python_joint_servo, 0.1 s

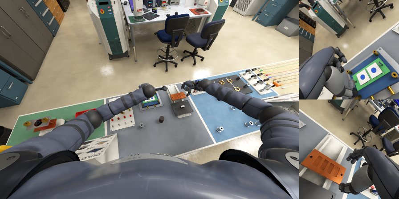R joints 48 50 -73 81 48 -35 29, 594 -291 78, 0 0 -100, 97 24 0, 63, tips 15 8 124, 24 86 126, 6 86 125, -10 40 66, -21 39 59. L joints 38 11 -65 88 0 -85 73, 549 18 111, 4 5 -100, -98 -20 -5, 30, tips 16 -16 107, 16 -78 107, 6 -43 74, -10 -41 64, -22 -40 59. Torso joints 889. Base. Head 0 59. Camera 118 -1 735, 52 0 -85, -1 -100 0
right.servo_j([0.830, 0.870, -1.280, 1.409, 0.838, -0.615, 0.499])
right.gripper.move(0.063)
right.move_thumb(0.015, 0.008, 0.124)
right.move_index(0.024, 0.086, 0.126)
right.move_middle(0.006, 0.086, 0.125)
right.move_ring(-0.010, 0.040, 0.066)
right.move_little(-0.021, 0.039, 0.059)
left.servo_j([0.671, 0.196, -1.138, 1.529, 0.004, -1.490, 1.272])
left.gripper.move(0.030)
left.move_thumb(0.016, -0.016, 0.107)
left.move_index(0.016, -0.078, 0.107)
left.move_middle(0.006, -0.043, 0.074)
left.move_ring(-0.010, -0.041, 0.064)
left.move_little(-0.022, -0.040, 0.059)
torso.move(0.889)
base.move(0.000, 0.000, 0.000)
head.move(-0.006, 1.023)

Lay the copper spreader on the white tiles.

right.servo_j([0.828, 0.871, -1.279, 1.414, 0.832, -0.616, 0.504])
right.move_little(-0.022, 0.039, 0.059)
left.servo_j([0.671, 0.195, -1.139, 1.528, 0.005, -1.489, 1.272])
left.gripper.move(0.027)
left.move_thumb(0.016, -0.019, 0.106)
left.move_index(0.016, -0.074, 0.107)
left.move_ring(-0.010, -0.041, 0.065)
left.move_little(-0.021, -0.039, 0.060)
